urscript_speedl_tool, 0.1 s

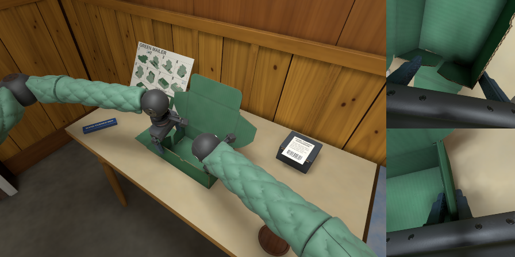R 83 666 492, 27 90 33, 78 0 -62, 21. L -105 623 598, 12 98 17, -53 21 -82, 108. Base. Camera 697, -2 69 73, 100 2 0

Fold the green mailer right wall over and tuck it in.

speedl(in_tool([0.001, 0.012, -0.001, 0.00, 0.00, 0.00]), a=5) # right
rq_move(225) # right
speedl(in_tool([0.000, 0.000, 0.000, 0.00, 0.00, 0.00]), a=5) # left
rq_move(9) # left
set_base([0.000, 0.000, 0.00])
